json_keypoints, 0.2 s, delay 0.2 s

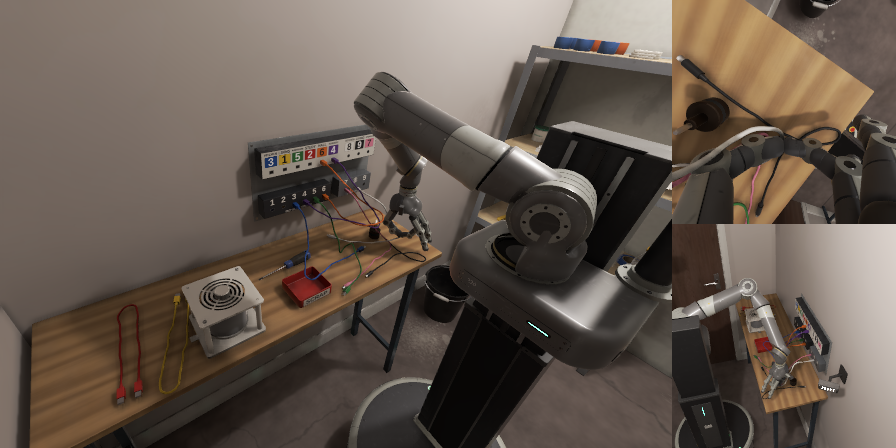R -158 -469 881, -3 6 -100, -47 88 6, 0, tips 0 -12 160, 30 98 175, 0 7 162, -30 99 175. Base. Camera 655 163 1562, -52 -66 -55, -81 58 7
{"arm": {"points": [-154.4, -476.0, 1000.9, -153.3, -478.2, 880.5, -162.7, -460.6, 881.8], "thumb": [0.0, -11.5, 159.7], "index": [30.3, 98.1, 174.9], "middle": [0.0, 7.1, 162.2], "ring": [-30.3, 99.0, 174.6]}, "base": [0.0, 0.0, 0.000]}

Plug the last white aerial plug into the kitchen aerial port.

{"arm": {"points": [-151.8, -476.2, 1068.4, -150.4, -477.5, 948.0, -160.2, -460.1, 949.4], "thumb": [0.0, 10.2, 142.6], "index": [30.3, 94.1, 175.9], "middle": [0.0, -26.5, 134.1], "ring": [-30.3, 95.0, 175.6]}}
